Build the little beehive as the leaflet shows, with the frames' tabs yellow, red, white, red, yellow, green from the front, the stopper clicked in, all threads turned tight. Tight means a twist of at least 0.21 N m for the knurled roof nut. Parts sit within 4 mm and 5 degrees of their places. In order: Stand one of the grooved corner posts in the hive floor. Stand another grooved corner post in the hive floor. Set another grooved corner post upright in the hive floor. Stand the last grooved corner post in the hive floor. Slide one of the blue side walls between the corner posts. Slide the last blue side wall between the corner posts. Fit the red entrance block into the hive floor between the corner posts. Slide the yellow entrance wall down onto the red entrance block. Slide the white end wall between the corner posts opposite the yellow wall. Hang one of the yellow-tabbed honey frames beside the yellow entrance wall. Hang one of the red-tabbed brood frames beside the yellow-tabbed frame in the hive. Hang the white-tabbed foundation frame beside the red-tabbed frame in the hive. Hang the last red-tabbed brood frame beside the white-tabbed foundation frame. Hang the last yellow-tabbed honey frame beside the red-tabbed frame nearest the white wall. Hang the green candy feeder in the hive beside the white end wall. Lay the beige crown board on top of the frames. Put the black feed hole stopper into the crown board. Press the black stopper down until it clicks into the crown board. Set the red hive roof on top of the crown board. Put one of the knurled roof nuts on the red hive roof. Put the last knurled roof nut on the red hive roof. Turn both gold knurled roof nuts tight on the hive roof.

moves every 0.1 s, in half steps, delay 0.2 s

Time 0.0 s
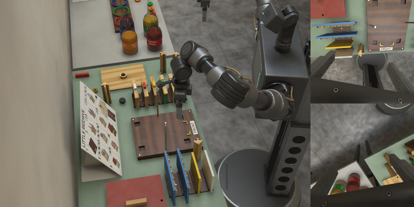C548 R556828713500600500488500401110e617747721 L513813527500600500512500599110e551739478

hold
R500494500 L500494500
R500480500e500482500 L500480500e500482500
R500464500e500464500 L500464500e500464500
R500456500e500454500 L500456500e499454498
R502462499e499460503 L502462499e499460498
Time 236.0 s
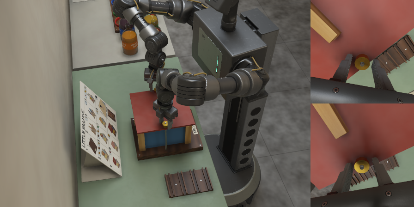C548 R488855593500600500400500499043e455757636 L497855538500600500577500436043e520752491

R502500499500384500500 L501500502500384500500
R500500500500382500500 L501498502500382500500
R498500501500382500500e501496502 L501500502499382498500
R500500500500390500500 L500500500499390498500
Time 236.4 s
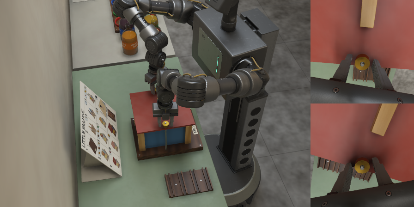C548 R488855593500600500442500419043e455757636 L497855538500600500597500525043e519754490

R500500500500428500500 L500500500500428500500
hold
L500500500500494500500
R500500500500500500460 L500500500500500500460
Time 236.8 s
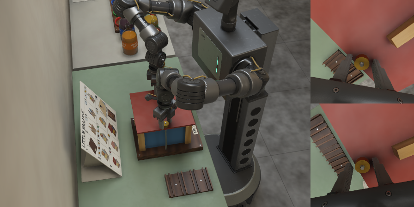C548 R488855593500600500501500400043e455757636 L497855538500600500564500577043e519755489

R500500500500500500460 L500500500500500500460
R500498500500500500462 L500500500500502500460
hold
L503500501500500500470
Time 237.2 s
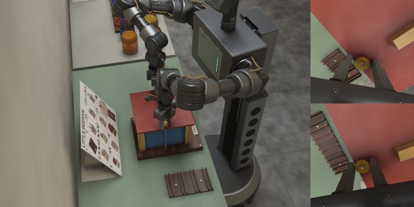C548 R488855593500600500501500400029e455757636 L497855538500600500563500578034e519755489

hold
R501498502500508500500 L503500501500508500500e502490504
R501498502500546500500 L503500501500546500500
R501498502500590500500e501498502 L503500501500588500500
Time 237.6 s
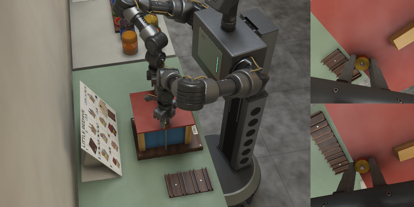C548 R488855593500600500501500400029e455757636 L497855538500600500564500577029e519754489

R501500502500612500500 L502500499500612500500
R500500500500616500500 L500500500500618500500
R500498500500618500500e500498500 L500500500500620500500e498492505
R500498500500618500500 L500500500500618500500
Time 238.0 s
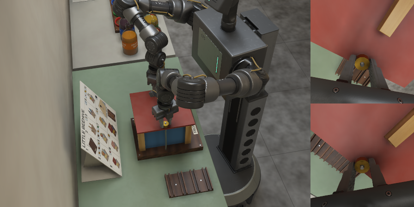C548 R488855593500600500443500418029e455757636 L497855538500600500596500526029e519754490

R500498500500618500500 L500500500500618500500
R500498500500616500500e501500502 L500500500500616500500e502494504
R500498500500618500500 L500500500500618500500
R500498500500618500500 L500500500500616500500
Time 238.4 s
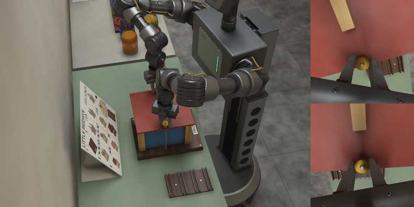C548 R488855593500600500401500488029e455757636 L497855538500600500584500446029e519752491

R499498498500618500500e500498500 L500500500500618500500e502494504
R499498498500618500500 L500500500500620500500
R497498499500618500500 L500500500500620500500e500492504
R497500499500618500500 L500500500502616499500
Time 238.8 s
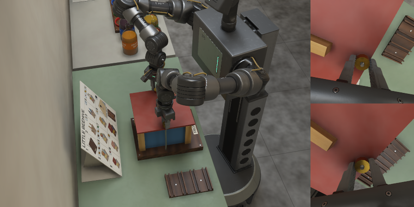C548 R488855593500600500417500556029e455758636 L497855538500600500527500404029e520752491

R498500501500618500500e499498503 L501500502502616499500
R498500501500618500500 L501500502500618500500e502492504
R498498501500616500500 L501500502502618499500
R498498501500618500500 L501500502502618499500
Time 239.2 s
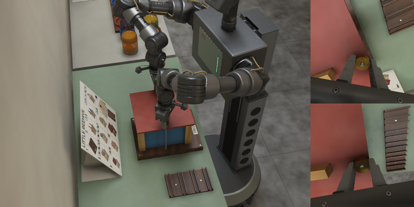C548 R488855593500600500497500600029e455758636 L497855538500600500438500421029e520750492

R498498501500618500500 L501500502500618500500e500494504
R498498501500620500500 L501500502500618500500
R498498501500618500500e503496501 L501500502502618499500e501492506
R499498503500610500500 L501500502502610499500
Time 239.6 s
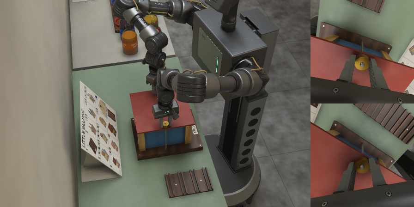C548 R488855593500600500572500569029e454759636 L497855538499600500400499494029e520749493

R499498503500572500500 L501500502500572500500
hold
hold
R499498503500500500500
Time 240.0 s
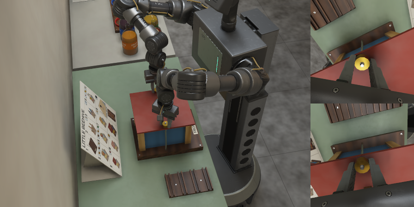C548 R488855593500600500599500514029e454758636 L497855538500600500415500553029e520748494

hold
R499498503500500500513 L501500502500500500513
hold
hold
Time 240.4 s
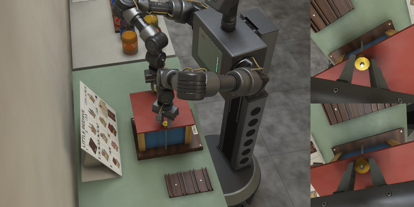C548 R488855593500600500599500513029e454758636 L497855538500600500415500553029e520748494

hold
R500500500500492500500 L500500500500492500500
R500500500500452500500 L500500500500454500500
R500500500500410500500e502498499 L500498500500412500500
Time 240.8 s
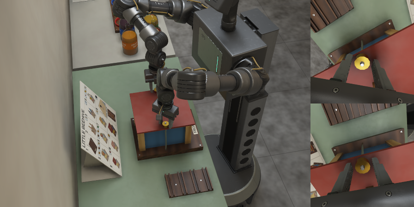C548 R488855593500600500599500513042e454758637 L497855538500600500415500553042e520748494

R500500500500388500500 L500498500500388500500
R500500500500382500500 L500500500500382500500e499502498
R502500499500384500500 L502500499500382500500
R500500500500384500500e504494498 L500500500500382500500
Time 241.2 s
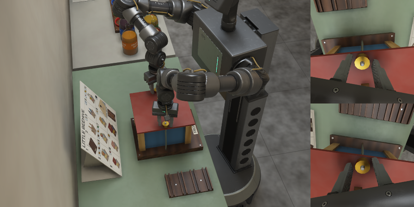C548 R488855593500600500579500561042e454758637 L497855538500600500400500505042e520749493

R500500500500384500500 L500500500500384500500
R500500500500382500500 L500500500500384500500e499504498
R501500502500382500500 L500500500500384500500
R501500502498382501500 L500500500500382500500
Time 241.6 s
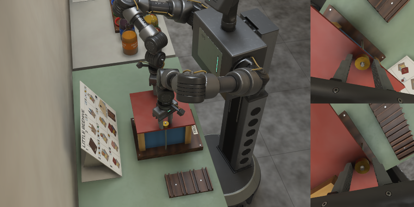C548 R488855593501600500499500600042e455758636 L497855538500600500437500422042e520751492

R500500500498382501500 L500500500500382500500e499504498
R500500500500384500500 L500500500500384500500
R500500500500382500500e504494498 L501500502500382500500
R502500499500382500500 L501500502500382500500
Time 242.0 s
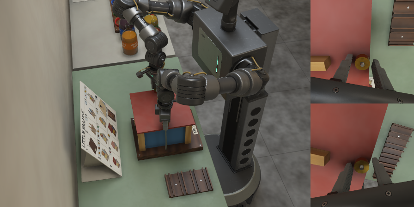C548 R488855593500600500425500566042e454758636 L497855538500600500515500401042e519752491

R500498500500382500500 L500498500499382498500e500502500
R500498500500384500500 L502500499499384498500
R500500500498382501500 L500500500500382500500
R500500500500382500500e502496499 L500500500500382500500e500504496
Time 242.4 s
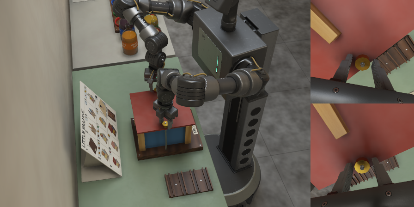C548 R488855593500600500401500488042e455757636 L497855538500600500583500445042e519753491

R500500500500382500500 L500500500500382500500
R500500500500384500500 L500500500500384500500
R501500502500382500500e500498500 L500500500500382500500e499504498
R500500500500390500500 L500498500500390500500
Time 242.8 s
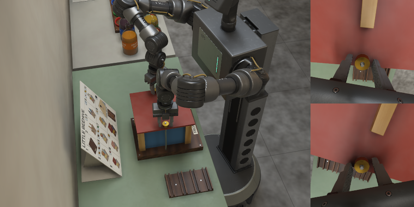C548 R488855593500600500442500419042e455757636 L497855538500600500597500525042e519754490

R500500500500428500500 L501498502500428500500
hold
hold
R500500500500500500460 L500500500500500500460
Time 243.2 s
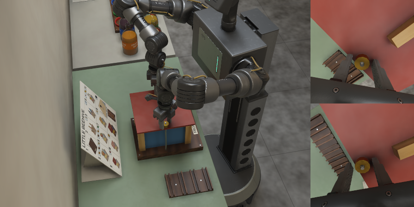C548 R488855593500600500501500400042e455757636 L497855538500600500564500577042e519754489

R500500500500500500460 L500500500500500500460
R500500500500500500460 L500500500500500500460
hold
R501498502500508500500 L501500502499508498500
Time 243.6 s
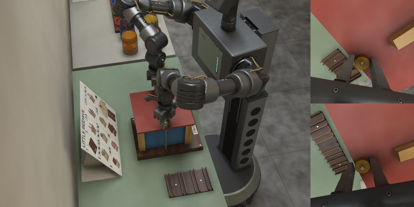C548 R488855593500600500501500400030e455757636 L497855538500600500563500578030e519755489

R501500502500546500500 L501500502500546500500
R501500502500590500500e502496499 L501500502500590500500e502494504
R500500500500614500500 L501500502500614500500
R500500500500616500500 L500500500500616500500
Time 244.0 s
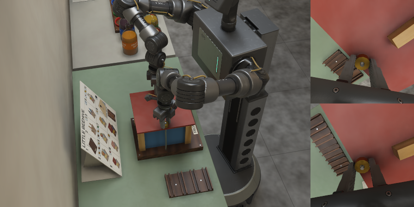C548 R488855593500600500480500402029e455757636 L497855538500600500578500562029e519754490

R500500500500618500500 L500500500500618500500e501494502
R500500500500618500500 L500500500500616500500
R500500500500618500500e500498500 L500500500500616500500
R500500500500616500500 L500500500500618500500e500494504
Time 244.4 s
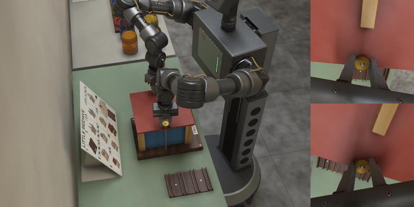C548 R488855593500600500414500449029e455758636 L497855538500600500599500484029e519753490

R500500500500616500500 L500500500500618500500
R500500500500616500500 L500500500500616500500e502492504
R500500500500618500500 L500500500500616500500
R498500501500620500500e501498502 L500500500500620500500
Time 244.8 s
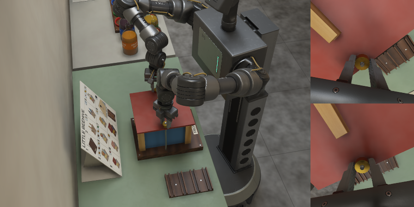C548 R488855593500600500402500518029e455757636 L497855538500600500563500422029e519752491

R498500501500618500500 L500500500500618500500
R498500501500616500500 L501500502500618500500e499492507
R498500501500618500500 L501500502500618500500
R498500501500618500500 L501500502500616500500
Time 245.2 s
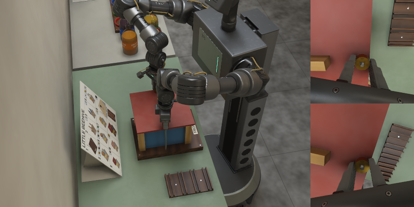C548 R488855593500600500448500585029e455758636 L497855538500600500485500401029e520751491

R498500501500618500500e499500503 L501500502500618500500e500494504
R498500501500618500500 L501500502500618500500
R498500501500618500500 L501500502500618500500
R498500501500618500500e499500503 L501500502500618500500e501494506
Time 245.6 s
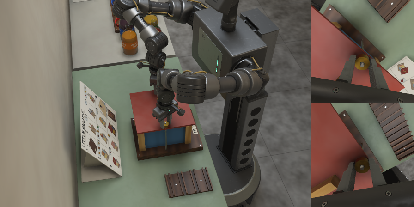C548 R488855593500600500538500593029e455758636 L497855538500600500411500453029e520750492

R498500501500618500500 L501500502500618500500
R499500503500610500500 L501500502500610500500
R499500503500572500500 L501500502500572500500
hold
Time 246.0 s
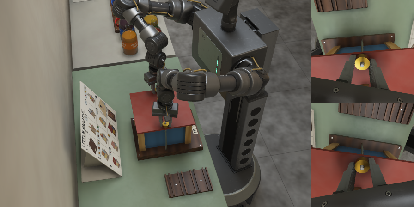C548 R488855593500600500594500535029e454759636 L497855538500600500406500534029e520749493

hold
hold
R499498503500500500513 L501500502500500500513
hold
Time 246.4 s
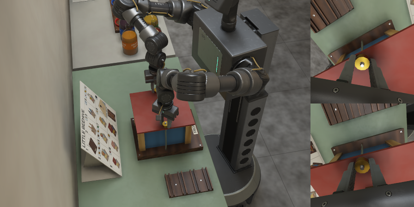C548 R488855593500600500599500513029e454759636 L497855538500600500416500554029e520749493

hold
hold
hold
hold
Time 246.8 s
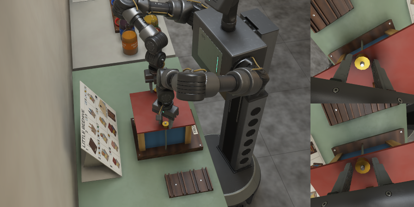C548 R488855593500600500599500513042e454759637 L497855538500600500416500554042e520749493

R500500500500474500500 L500500500500474500500e500496504
R500500500500430500500e504494498 L500500500500430500500
R500500500500396500500 L500500500500396500500
R500500500500384500500 L500500500500384500500
R502500499500384500500 L500500500500384500500e499504498
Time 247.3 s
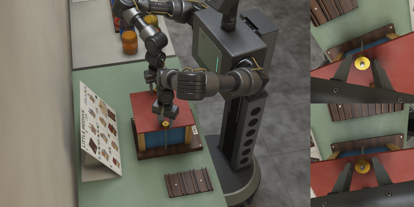C548 R488855593500600500590500543042e455758636 L497855538500600500403500525042e520749493

R500500500500382500500 L500500500500382500500
R500500500498382501500e502494499 L500500500500382500500
R500500500498382501500 L502500499500382500500
R500500500500382500500 L501500502500382500500e499504498
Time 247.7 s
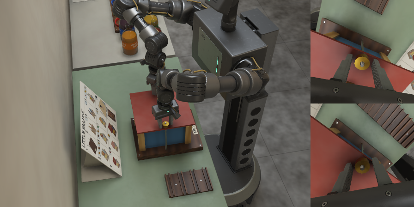C548 R488855593500600500529500596042e454758636 L497855538500600500416500445042e520750492

R500500500500382500500 L500500500500382500500
R500500500500384500500 L500500500499384498500
R501500502500382500500e502494499 L500500500499382498500e499502498
R500500500500382500500 L500500500500382500500
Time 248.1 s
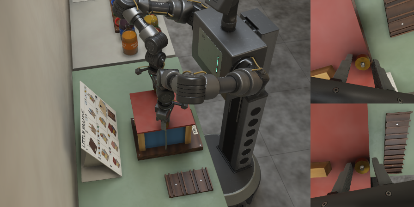C548 R488855593500600500458500591042e455758636 L497855538500600500474500403042e520751492

R500498500500382500500 L500498500498382501500
R502500499500384500500 L503500501500384500500
R500500500500382500500e502496499 L500500500500382500500e499502498
R500500500500382500500 L500500500500382500500
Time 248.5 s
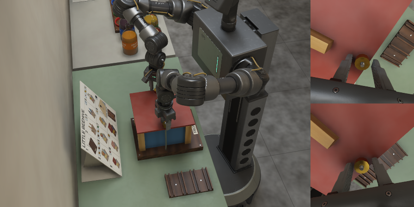C548 R488855593500600500402500520042e455758636 L497855538500600500562500422042e519753491

R500498500498382501500 L500498500500382500500
R501500502500382500500e501498502 L503500501500382500500e499506498
R500500500500382500500 L500500500499382498500
R500500500500382500500 L500500500499382498500
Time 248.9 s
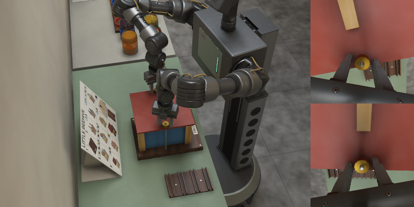C548 R488855593500600500414500449042e455757636 L497855538500600500599500484042e519754490

R500500500500384500500e501496502 L500500500500384500500e499504498
R500500500500408500500 L500500500500408500500
R500500500500452500500 L500500500500452500500
R500500500500486500500 L500500500500486500500
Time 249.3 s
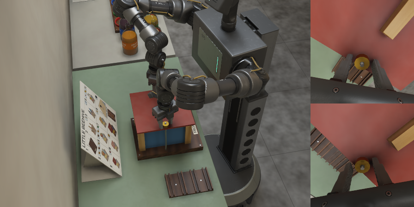C548 R488855593500600500489500401042e455757636 L497855538500600500572500569042e519754490

R500500500
R500500500500500500460 L501500502500500500460
R500500500500500500460 L501500502500500500460
R500500500500500500460 L500500500500500500460
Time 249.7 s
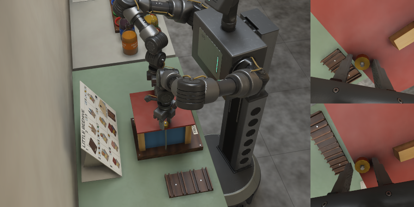C548 R488855593500600500501500400042e455757636 L497855538500600500563500577042e519755489

R501500502500502500464 L500500500500502500464
hold
L501500502500500500500
R501500502500524500500 L501500502500524500500
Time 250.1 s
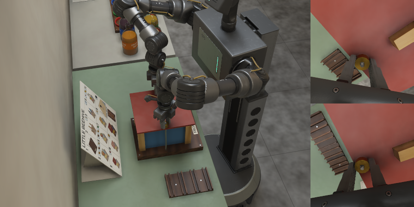C548 R488855593500600500501500400028e455757636 L497855538500600500564500577028e519755490

R501500502500568500500 L501500502500568500500
R501500502500604500500 L501500502500604500500e500492504
R500500500500616500500 L500500500500616500500
R500500500500618500500e500496500 L500500500500618500500
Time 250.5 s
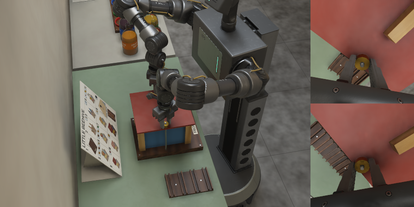C548 R488855593500600500471500404028e455757636 L497855538500600500584500555028e519755490

R500500500500618500500 L500500500500618500500
R500500500500618500500 L500500500500618500500e502492504
R500500500500616500500 L500500500500618500500
R500500500500618500500 L500500500500618500500
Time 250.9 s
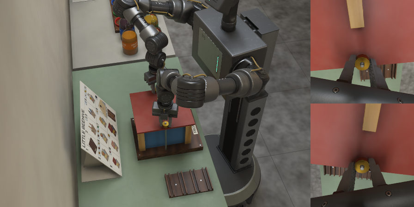C548 R488855593500600500409500457028e455757636 L497855538500600500597500475028e519754490

R500500500500618500500e500498500 L500500500500618500500e500492504
R500500500500618500500 L500500500500616500500
R499500498500618500500 L500500500500618500500
R497500499500618500500e499500503 L500500500500618500500e502494504
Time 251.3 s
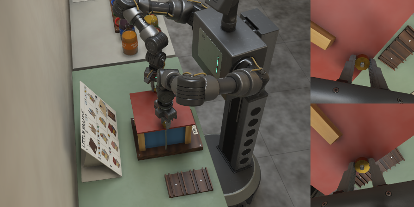C548 R488855593500600500412500548028e455758636 L497855538500600500537500407028e519752491

R497500499500618500500 L501500502500618500500
R498500501500618500500 L501500502500618500500
R498500501500618500500e498500501 L501500502502618499500e500494504
R498500501500620500500 L501500502500620500500
